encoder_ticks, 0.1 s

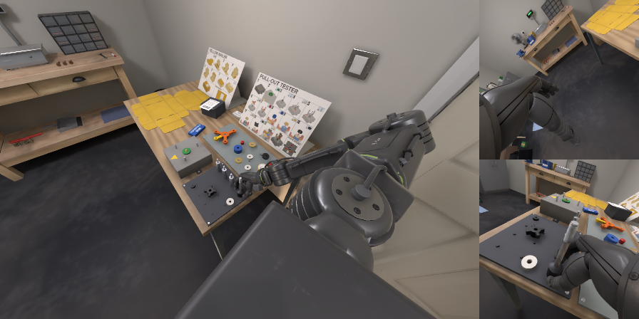R joints 96 103 -145 132 6 -22 98, 322 -307 27, 7 42 -91, 98 -17 0, 34, tips 13 16 104, 20 62 105, 5 62 105, -8 34 55, -18 33 50. L joints 136 54 -120 118 84 -68 64, 502 201 342, 0 0 -100, -100 0 0, 81, tips 13 10 103, 18 -89 104, 3 -90 105, -11 -90 102, -24 -88 86. Torso joints 733. Base. Head -48 49. Camera 105 -59 593, 44 -49 -75, -74 -67 0
3142,3221,396,3551,2112,1802,3160,34,13,16,104,20,62,105,5,62,105,-8,34,55,-18,33,50,3598,2660,688,3389,3008,1274,2774,81,13,10,103,18,-89,104,3,-90,105,-11,-90,102,-24,-88,86,733,0,0,2048,1501,2600

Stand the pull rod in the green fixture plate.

3150,3210,378,3544,2076,1802,3197,27,13,20,104,20,58,105,5,58,105,-8,34,55,-18,33,50,3598,2660,688,3389,3008,1274,2775,81,13,10,103,18,-89,104,3,-90,105,-11,-90,102,-24,-88,86,733,0,0,2048,1502,2600
